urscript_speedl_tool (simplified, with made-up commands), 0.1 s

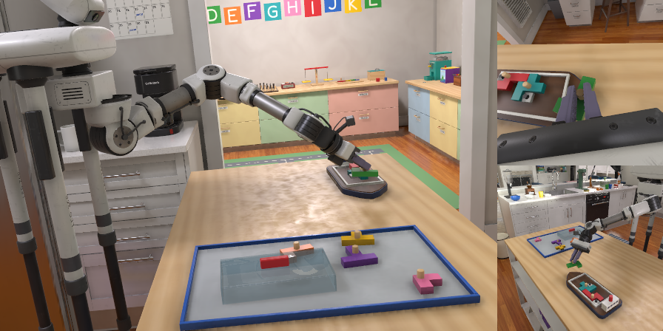R 311 420 1438, 74 63 25, 33 -1 -95, 13. Base. Camera 525, -2 26 97, 100 9 0

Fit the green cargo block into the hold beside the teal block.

speedl(in_tool([-0.005, -0.166, 0.090, 0.45, 0.18, -0.27]), a=5)
rq_move(255)
set_base([0.000, 0.000, 0.00])
